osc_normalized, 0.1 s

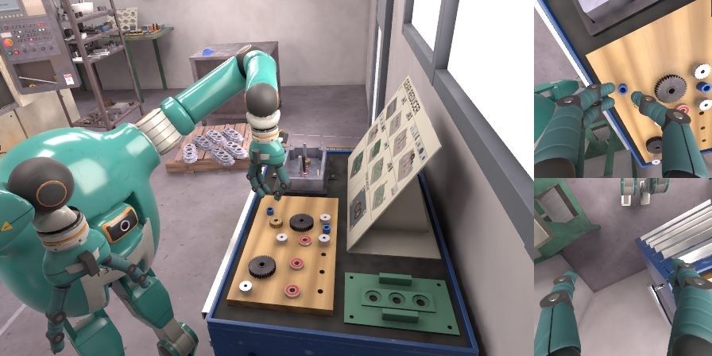R 367 -150 1074, 0 0 -100, 0 100 0, 126, tips 0 -75 146, 12 74 147, -12 74 147. L 379 291 1040, 0 1 -100, 100 -1 0, 22, tips 0 20 145, 12 -19 147, -12 -19 147. Base. Camera 842 -281 1534, -54 66 -52, 80 59 -8

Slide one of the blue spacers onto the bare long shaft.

[0.000, 0.000, 0.000, 0.000, 0.000, 0.000, -1.00, 0.000, 0.000, 0.000, 0.000, 0.000, 0.000, 0.000, 0.000, 0.000, 0.002, -0.010, -0.010, 0.000, 0.000, 0.000, 0.64, 0.000, 0.000, 0.000, 0.000, 0.000, 0.000, 0.000, 0.000, 0.000, 0.000, 0.000, 0.000]
